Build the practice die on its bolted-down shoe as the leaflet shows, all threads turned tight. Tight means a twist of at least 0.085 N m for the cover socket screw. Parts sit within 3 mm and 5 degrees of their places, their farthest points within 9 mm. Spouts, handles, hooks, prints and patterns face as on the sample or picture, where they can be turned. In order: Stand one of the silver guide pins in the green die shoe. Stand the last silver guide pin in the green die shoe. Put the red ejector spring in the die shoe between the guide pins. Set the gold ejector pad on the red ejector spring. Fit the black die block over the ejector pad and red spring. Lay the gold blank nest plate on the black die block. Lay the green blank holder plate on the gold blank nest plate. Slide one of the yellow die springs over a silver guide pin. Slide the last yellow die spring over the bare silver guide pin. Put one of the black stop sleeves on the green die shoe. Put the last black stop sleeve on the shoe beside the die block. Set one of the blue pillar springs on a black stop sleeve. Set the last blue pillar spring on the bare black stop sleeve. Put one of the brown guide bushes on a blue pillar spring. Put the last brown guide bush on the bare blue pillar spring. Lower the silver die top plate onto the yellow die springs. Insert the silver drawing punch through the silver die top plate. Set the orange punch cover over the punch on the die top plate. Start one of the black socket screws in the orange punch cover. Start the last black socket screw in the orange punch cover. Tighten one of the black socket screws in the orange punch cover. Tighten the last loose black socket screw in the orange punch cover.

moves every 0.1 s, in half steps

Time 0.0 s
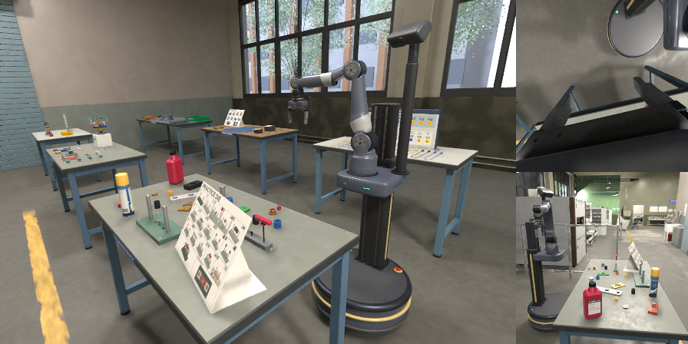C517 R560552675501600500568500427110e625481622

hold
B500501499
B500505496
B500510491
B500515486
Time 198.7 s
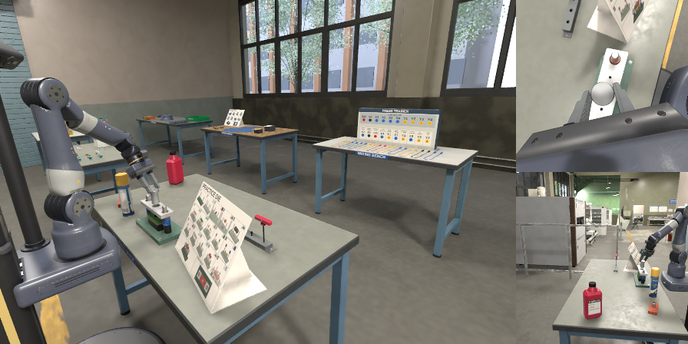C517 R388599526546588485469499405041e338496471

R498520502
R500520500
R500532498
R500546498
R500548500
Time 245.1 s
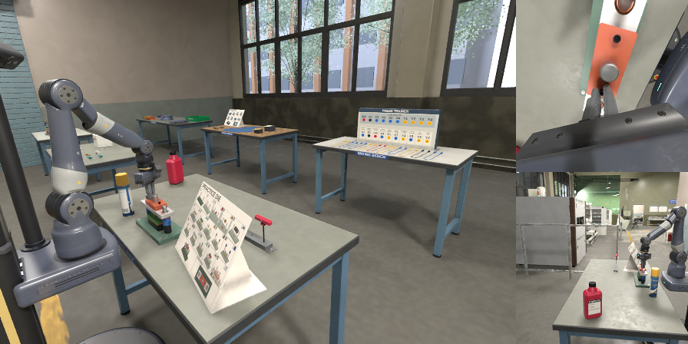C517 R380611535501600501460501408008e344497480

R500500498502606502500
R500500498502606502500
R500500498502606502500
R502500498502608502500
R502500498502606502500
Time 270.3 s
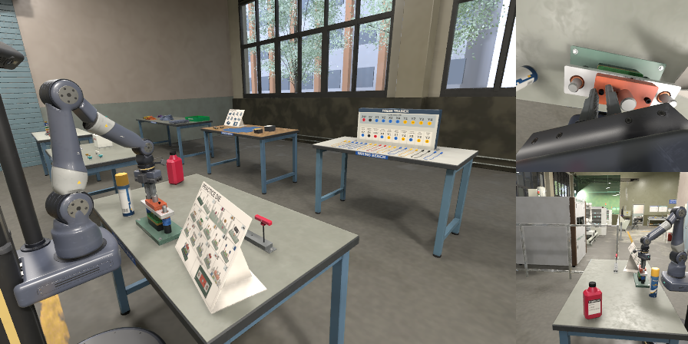C517 R380611534501600501594500465015e344497480

R500478498
R502458496500498500500
R514442484500488500500
R526438472500476500500
R534454462498470500500
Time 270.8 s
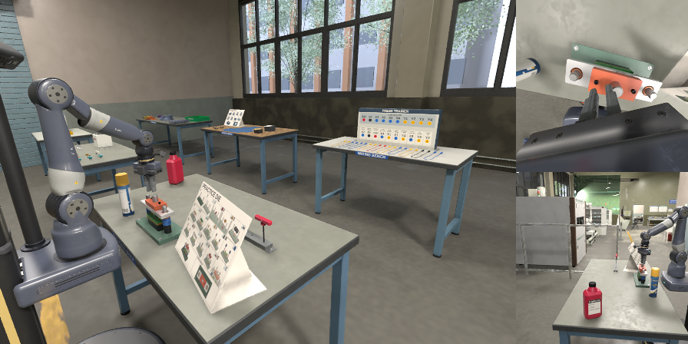C517 R383600531501600501596500473015e340496472

R536478458498468500500
R538496458498466500500
R536508460498466500500
R530526468498472500500
R524538474498480500500
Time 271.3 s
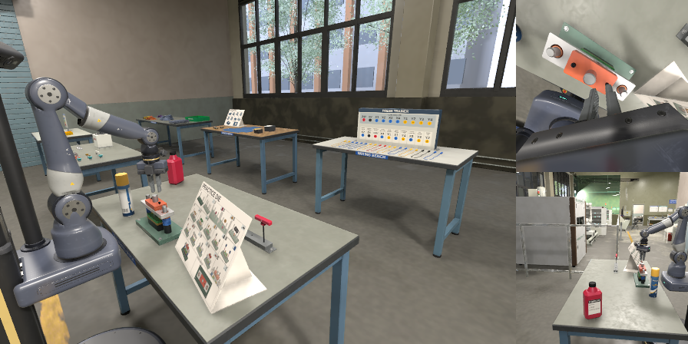C517 R392600521500600500600500503015e340496471

R514538486500490500500
R504530494500496500500
R500520498
R500510498
R500504498
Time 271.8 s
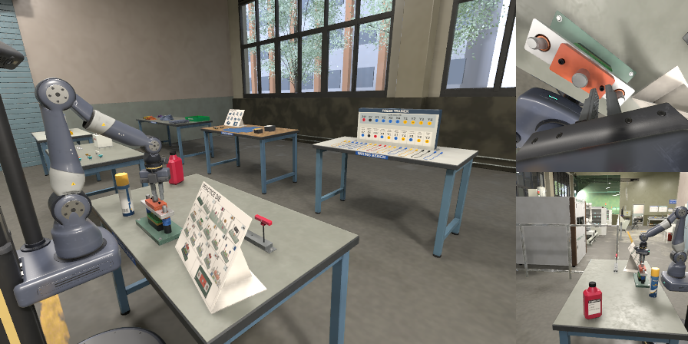C517 R394607519500600499600500508015e343497474

hold
hold
R500510500
R500520500
R500518500
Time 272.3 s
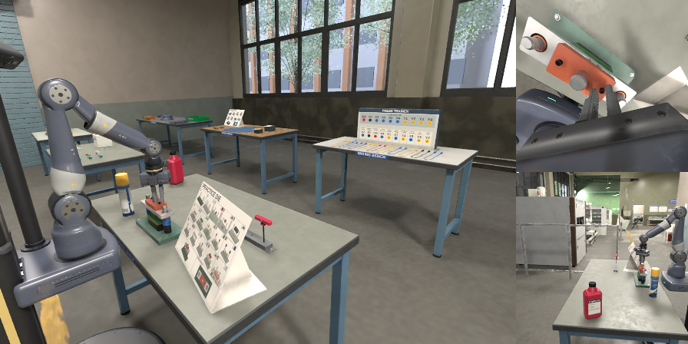C517 R394610519500600499600500508015e345497475

R500512500500492500500
R500506500500454500500
R500502498500416500500
R502500498500398500500
R502498500500392500500
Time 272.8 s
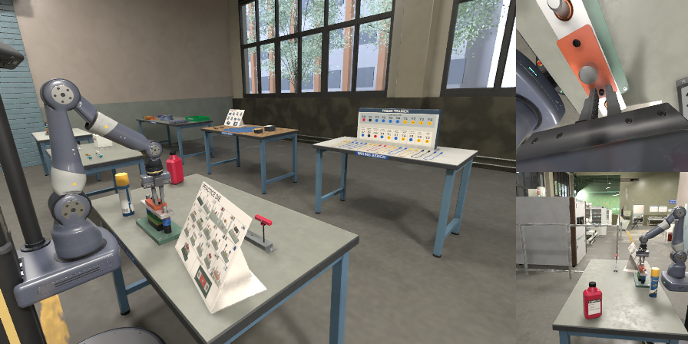C517 R394611519500600499576500565015e346497476

R500498500500392500500
R500500498500394500500
R500500498500394500500
R500500500500394500500
R500500500500392500500
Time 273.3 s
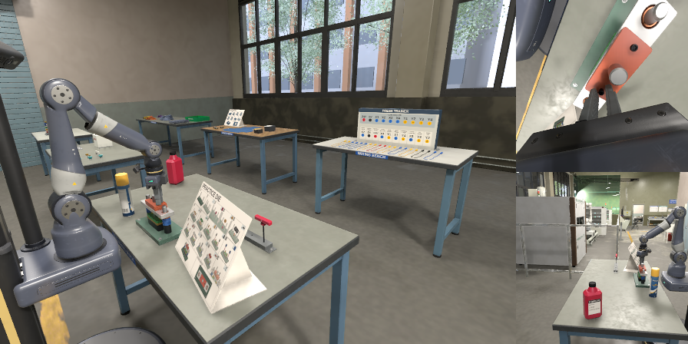C517 R394611519500600500486500599015e345497476

R500500498500392500500
R500500498500392500500
R500498500500394500500
R500500500498394500500
R500500500498394500500
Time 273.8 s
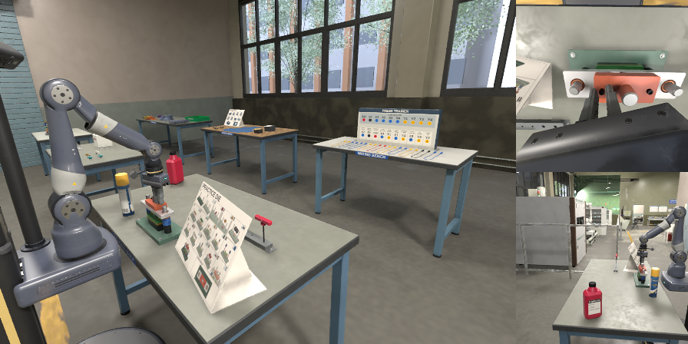C517 R394611519500600499409501541015e345497476

R500500498500392500500
R500498498500394500500
R500498498500392500500
R500500500500394500500
R500500500500394500500
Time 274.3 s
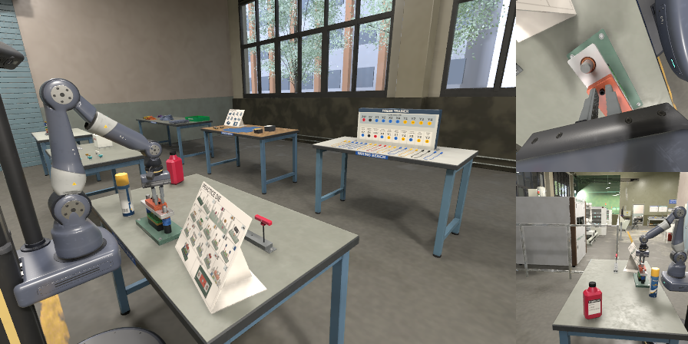C517 R394611519500600500416500446015e345497476

R500500500500392500500
R502500498500392500500
R502500498500392500500
R500500500500394500500
R500498500500402500500
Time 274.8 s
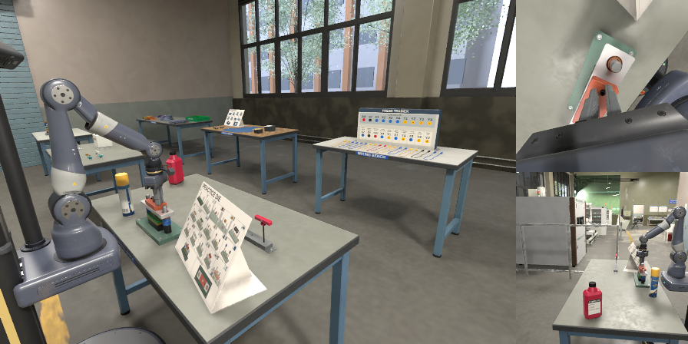C517 R394611519500600500500500400015e346497476

R500498498500438500500
R500500498500478500500
hold
R500500500500500500485
hold
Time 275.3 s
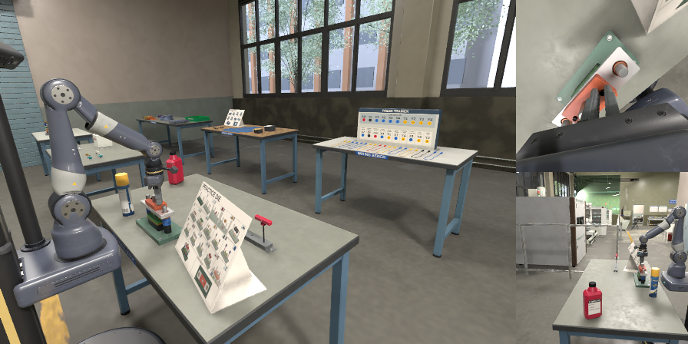C517 R394611519500600500518500402009e346497476

hold
hold
R500498500500508500500
R500498500500544500500
R500498500500582500500
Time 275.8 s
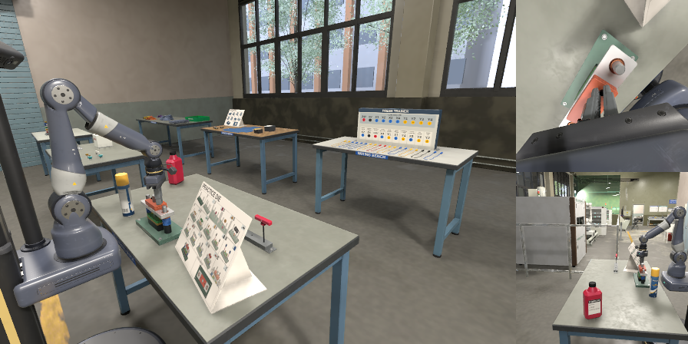C517 R394611519500600499496499400008e346497476

R500498500500602500500
R500500500500606500500
R500500500500606500500
R500500500500604500500
R500500500500606500500
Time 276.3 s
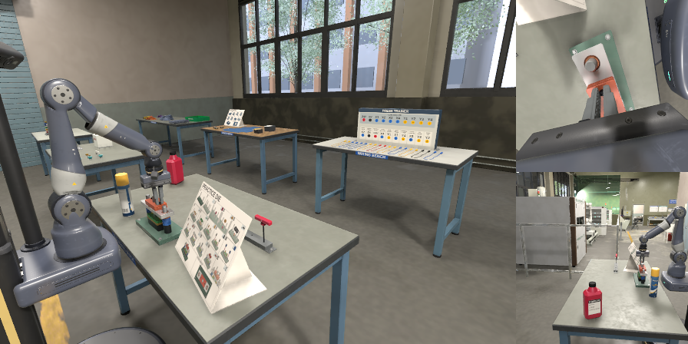C517 R394611519500600499415500448008e346497476

R500498500500606500500
R500500500500604500500
R502500500500604500500
R502498500500604500500
R502498500500604500500
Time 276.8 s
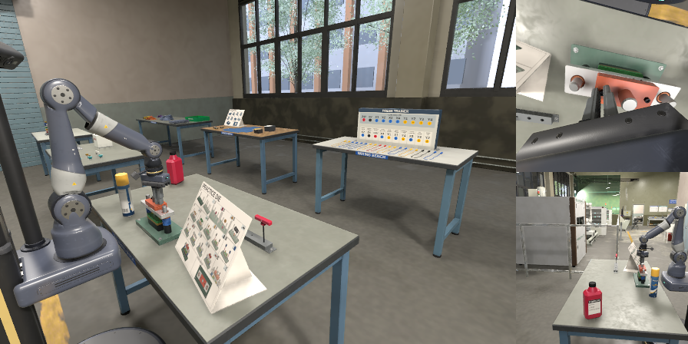C517 R393611519500600500409500542008e346497476

R502498500500604500500
R502500500500606500500
R502500500500604500500
R502500500500604500500
R502500500500606500500
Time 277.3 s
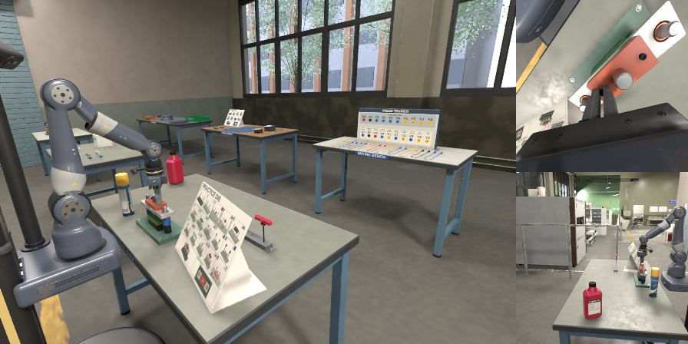C517 R393611519500600499485500599008e346497476

R502498500500604500500
R502500500500604498500
R502500500500606498500
R502500498500606500500
R502500498500606500500
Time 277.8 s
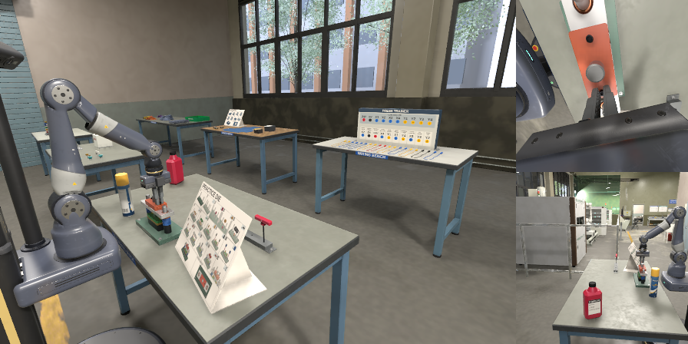C517 R393611519500600499575501566008e346497476

R502500498500604500500
R502500498500604500500
R502500498500604500500
R502500498500604500500
R502500498500604500500
